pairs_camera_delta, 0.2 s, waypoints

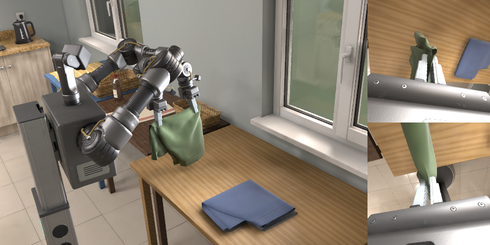R -115 1 1834, 7 90 43, 55 32 -77, 8. L 52 -60 1929, 30 89 36, 53 16 -84, 9. Base. Camera 1836, -8 -90 -43

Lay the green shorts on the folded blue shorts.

R: position x=+0 y=+0 z=+0 grip=-2 | L: position x=+0 y=+0 z=+0 rotation rx=-0.1 ry=+0.0 rz=-0.1 grip=-4 | base forward=+0 left=+0 turn_left=+0.0
